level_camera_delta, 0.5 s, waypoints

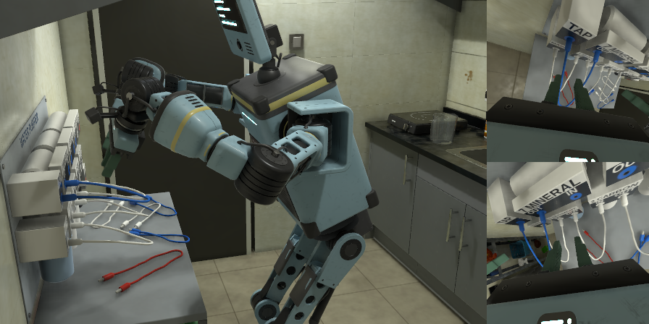R -371 371 1290, -37 84 -40, -22 34 91, 26. L -319 365 1088, -50 84 19, -24 -35 91, 26. Base. Camera 1532, 0 31 95, 100 1 0

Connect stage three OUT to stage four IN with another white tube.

R500500501500500501500 L500500501499499501500 B501434500
